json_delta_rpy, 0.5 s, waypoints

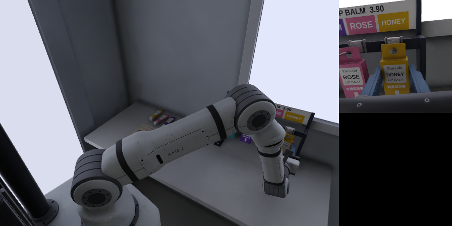R 721 -254 969, 97 23 1, 23 -97 -1, 45. Base. Camera -60 -382 1594, 58 58 -57, 69 -72 -4

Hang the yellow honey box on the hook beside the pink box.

{"arm": {"position": {"x": 0.1, "y": 0.0, "z": -1.2}, "rotation": {"roll": 0.0, "pitch": 0.5, "yaw": 0.0}, "grip": 0.53}, "base": {"forward": 0.0, "left": -0.1, "turn_left": 0.0}}
